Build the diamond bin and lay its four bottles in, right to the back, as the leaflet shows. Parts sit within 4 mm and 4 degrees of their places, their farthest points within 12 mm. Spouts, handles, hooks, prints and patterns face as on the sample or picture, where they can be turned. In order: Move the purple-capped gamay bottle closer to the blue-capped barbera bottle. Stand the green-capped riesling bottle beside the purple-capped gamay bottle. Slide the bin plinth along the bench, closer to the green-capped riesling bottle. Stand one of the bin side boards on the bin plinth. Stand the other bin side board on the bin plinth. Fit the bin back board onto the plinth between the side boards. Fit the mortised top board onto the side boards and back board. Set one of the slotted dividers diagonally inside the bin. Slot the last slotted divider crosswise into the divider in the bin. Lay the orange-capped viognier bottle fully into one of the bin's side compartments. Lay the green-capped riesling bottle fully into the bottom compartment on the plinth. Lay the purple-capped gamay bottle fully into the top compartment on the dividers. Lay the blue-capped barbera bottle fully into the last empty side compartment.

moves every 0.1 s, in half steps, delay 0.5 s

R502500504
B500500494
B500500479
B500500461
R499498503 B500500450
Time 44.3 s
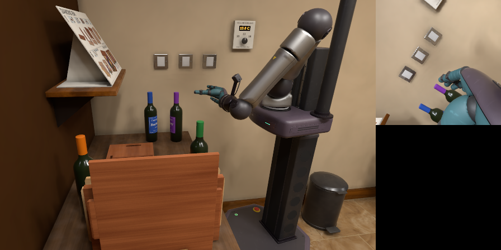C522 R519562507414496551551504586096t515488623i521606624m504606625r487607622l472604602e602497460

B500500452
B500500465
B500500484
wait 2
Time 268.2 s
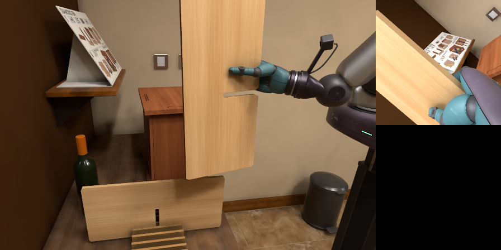C522 R527523399406495465466487593003t515536624i521555626m504553625r487550621l473549608e635462377

R535490628495468498500m500493497e387518565
R545502634493482495500e395522568
R550510636493494490500e403524570
R553520633493504486500e418524567
R554526630494512483500e428524569
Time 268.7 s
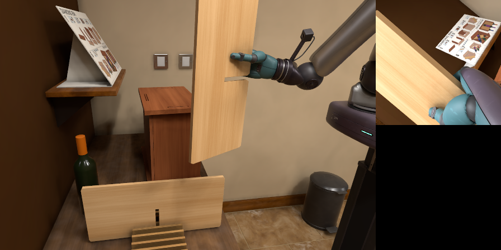C522 R529516413424488436438484577003t515536624i521555626m504553625r487550621l473549608e620459387

R556534626494520480500e438520572
R555538624494524480500e456506588
R554544623493526481500e468496604
R551550620491526482500e473498613
R545556618488526481500e475506617
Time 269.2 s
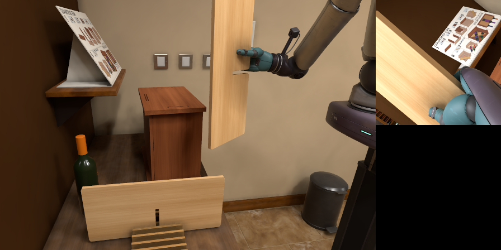C522 R539518442432489428428492569003t515536624i521555626m504553625r487550621l473549608e596465403

R540564617486524482500e469518615
R534572613485522485500t502542476l501499499
R527580610483522489500
R521586606481520490500e472554616
R517592602478520491500e478556615
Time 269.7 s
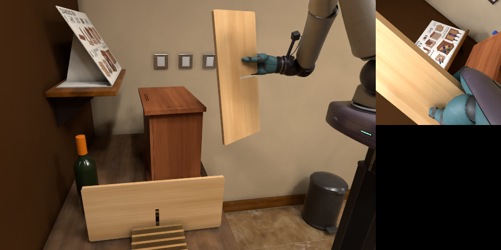C522 R549526466421496439439503579003t515536624i521555626m504553625r487551621l473549609e589466420

R512596597477518494500e480566609
R508602593476516497500e474580597
R500608588474516498500
R496610583473514500500
R493612582473514500500
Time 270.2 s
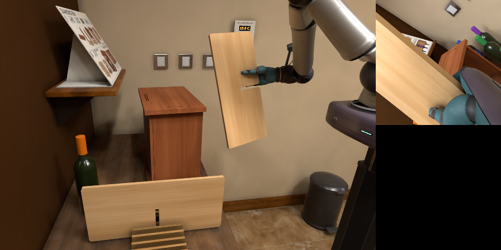C522 R555544493411499454455520587003t515536624i521555626m504553625r487551621l473549608e580476449

R492612581473514500500e498590575
R492612581473514500500e505590570
R491612579471514501500e508588563
R491612579471514501500e513588561
R491610579471514501500
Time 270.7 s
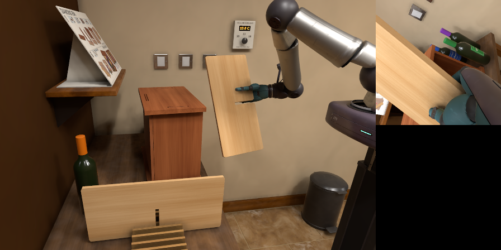C522 R555564511407494464465535587003t515536624i521555626m504554625r487551621l473549608e577491466

R488604572473514500500
R480592562476512501500
R467560537
R460530514491506500500
R467506497t504543476r502491496
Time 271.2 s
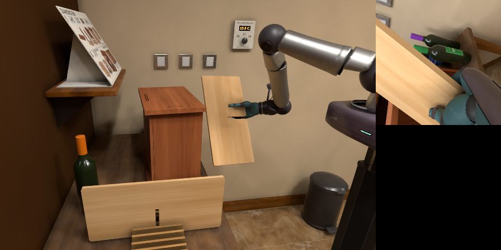C522 R553588529404487475472551582004t515536624i521555626m504554625r487551621l473550608e578510481

hold
hold
R502496499
hold
hold
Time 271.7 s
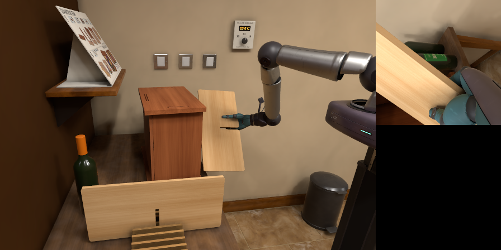C522 R547605541403483484477561575004t514535624i521554626m504554625r487552622l473550608e581523489

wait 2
R502496495
Re495504494
hold
R503496496
Rt505543476i497472485r502491495l502498499
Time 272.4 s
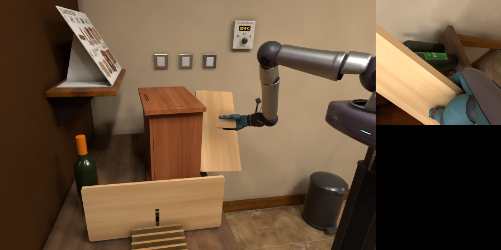C522 R545605540402484485478562575004t514535624i521554626m504553625r487552622l473550608e580522488

hold
R501496497
R501496497497498499500
R499496498m501493497r501492496l501498499e505494506
R498496501495496498500e515486515
